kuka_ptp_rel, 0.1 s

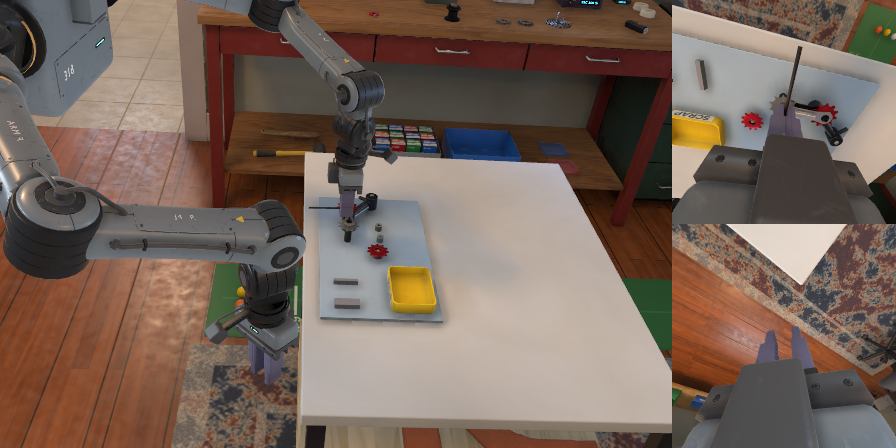R joints 71 53 -90 89 -74 -11 71, 480 -339 114, 0 0 -100, 81 -59 0, 22. L joints 77 21 -102 65 -70 -4 -35, 560 166 97, 0 0 -100, -18 98 0, 3. Torso joints 524. Base. Camera 623 -1109 984, -5 81 -59, 99 12 7

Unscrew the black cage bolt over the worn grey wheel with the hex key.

L: PTP_REL {A1 -1.21, A2 -0.25, A3 2.50, A4 -0.86, A5 -1.24, A6 -1.72, A7 10.93}
L: GRIP(0.0)
